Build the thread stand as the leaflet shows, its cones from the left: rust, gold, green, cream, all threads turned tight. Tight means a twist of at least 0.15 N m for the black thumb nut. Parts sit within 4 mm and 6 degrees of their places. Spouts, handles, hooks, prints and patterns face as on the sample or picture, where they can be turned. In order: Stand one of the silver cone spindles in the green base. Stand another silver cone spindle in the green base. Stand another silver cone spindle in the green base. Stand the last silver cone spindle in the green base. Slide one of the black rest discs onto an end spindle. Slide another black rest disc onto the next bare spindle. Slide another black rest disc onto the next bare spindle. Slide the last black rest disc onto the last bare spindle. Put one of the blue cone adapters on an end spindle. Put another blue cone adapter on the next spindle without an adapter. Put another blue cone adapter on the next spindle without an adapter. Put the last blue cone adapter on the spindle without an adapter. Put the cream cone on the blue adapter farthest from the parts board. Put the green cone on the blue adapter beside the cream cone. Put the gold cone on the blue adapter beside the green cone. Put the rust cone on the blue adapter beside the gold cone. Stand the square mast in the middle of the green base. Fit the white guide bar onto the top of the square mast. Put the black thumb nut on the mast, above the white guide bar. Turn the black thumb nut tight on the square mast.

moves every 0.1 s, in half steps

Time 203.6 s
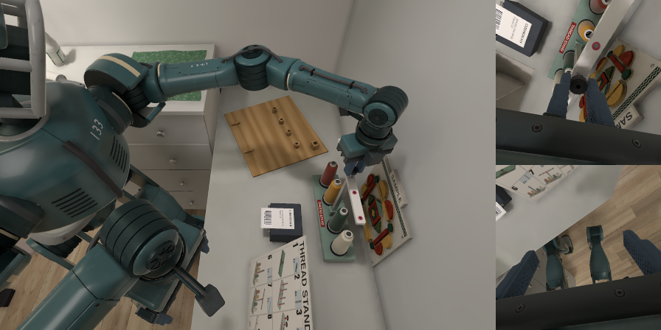C555 R465623273499600500458500409110e415583220 L557648344500600502597500525021e496599387

L500504500
hold
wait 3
L500504500
L500508500
L500512500
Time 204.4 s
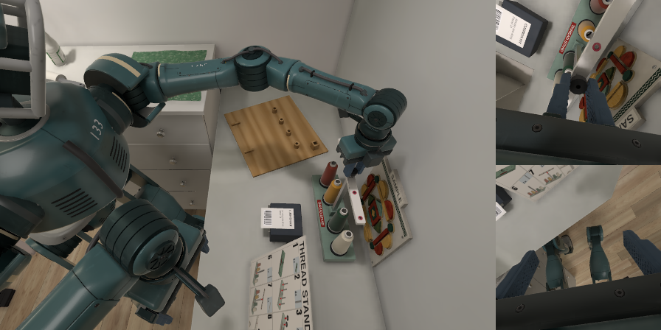C555 R465623273499600500459500409110e415583220 L557649344500600502597500525021e496599387

L500512500
L500512500
L500512500
hold
L500500500
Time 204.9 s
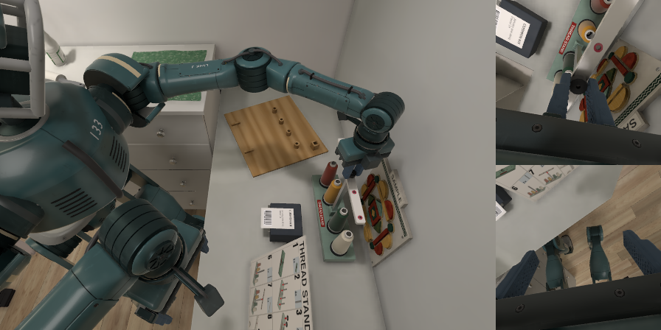C555 R465623273499600500459500409110e415583220 L557651344500600502597500525021e497600387

hold
hold
hold
hold
hold
hold
